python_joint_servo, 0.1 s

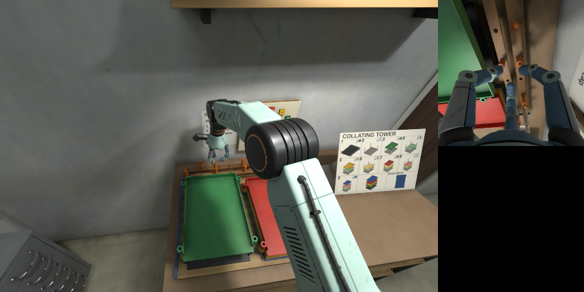R joints -12 42 61 0 68 52, 605 138 163, 0 3 -100, 76 -65 -2, 32, tips 0 -24 146, 21 12 147, -21 12 146. Torso joints 253. Base. Head -8 40. Camera 58 199 710, 75 -10 -65, -13 -99 0
arm.servo_j([-0.210, 0.728, 1.064, -0.003, 1.189, 0.912])
arm.gripper.move(0.032)
arm.move_thumb(0.000, -0.024, 0.146)
arm.move_index(0.021, 0.012, 0.147)
arm.move_middle(-0.021, 0.012, 0.146)
torso.move(0.253)
base.move(0.000, 0.000, 0.000)
head.move(-0.132, 0.706)

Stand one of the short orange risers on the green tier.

arm.servo_j([-0.225, 0.801, 0.952, -0.035, 1.229, 0.946])
arm.move_middle(-0.021, 0.013, 0.147)
